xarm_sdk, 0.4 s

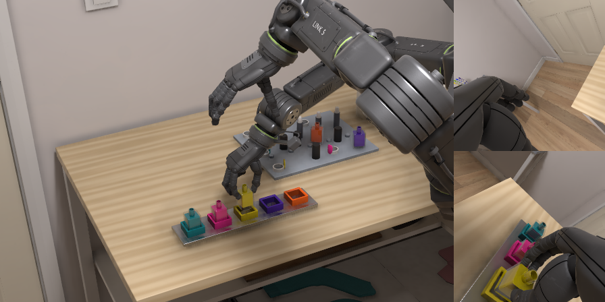R 541 -40 73, 0 0 -100, 71 71 0, 27, tips 13 19 104, 20 57 105, 6 58 105, -8 35 47, -19 35 43. L 433 217 412, 0 0 -100, -93 -38 0, 81, tips 13 10 103, 18 -89 104, 3 -90 105, -11 -90 102, -24 -88 86. Base. Camera 34 1256 993, 33 -80 -51, -93 -36 -4
right.set_servo_cartesian([541.1, -40.2, 73.0, 179.8, -0.1, 134.9])
right.set_gripper_position(280)
right.move_thumb(12.9, 18.7, 104.0)
right.move_index(20.1, 57.4, 105.4)
right.move_middle(5.7, 58.4, 104.9)
right.move_ring(-8.1, 35.1, 47.1)
right.move_little(-18.5, 35.2, 42.5)
left.set_servo_cartesian([433.0, 216.6, 412.1, 180.0, 0.1, -67.7])
left.set_gripper_position(850)
left.move_thumb(12.7, 10.3, 103.3)
left.move_index(17.7, -89.0, 104.3)
left.move_middle(3.3, -89.5, 105.2)
left.move_ring(-10.5, -90.1, 102.1)
left.move_little(-23.7, -87.9, 85.7)
base.move(0.0, 0.0, 0.0)

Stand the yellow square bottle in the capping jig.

right.set_servo_cartesian([541.5, -39.6, 53.2, 179.9, -0.1, 134.4])
right.set_gripper_position(127)
right.move_thumb(14.3, 30.8, 101.1)
right.move_index(19.1, 50.3, 103.7)
right.move_middle(5.4, 53.7, 103.6)
right.move_ring(-8.2, 35.2, 47.0)
right.move_little(-18.3, 35.2, 42.4)
